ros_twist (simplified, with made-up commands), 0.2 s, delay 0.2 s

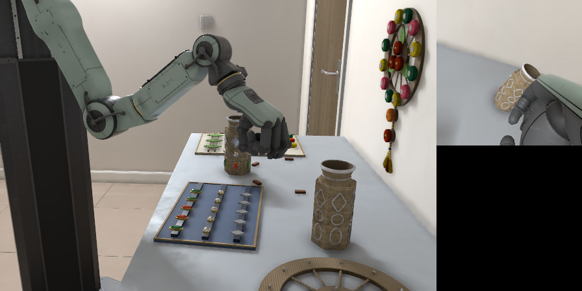R 577 351 143, -2 3 -100, 94 34 0, 10, tips 22 35 129, 23 76 131, 8 52 89, -13 48 80. Camera 1261 -188 431, -82 50 -29, 52 85 1

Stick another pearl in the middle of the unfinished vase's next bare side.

twist: {linear: {x: -0.106, y: -0.040, z: -0.096}, angular: {x: 0.05, y: 0.00, z: 0.70}}
gripper: {position: 0.008}
thumb: {thumb_x: 0.002, thumb_y: 0.022, thumb_z: -0.003}
index: {index_x: 0.000, index_y: 0.000, index_z: 0.000}
middle: {middle_x: 0.000, middle_y: 0.000, middle_z: 0.000}
ring: {ring_x: -0.005, ring_y: 0.000, ring_z: 0.004}
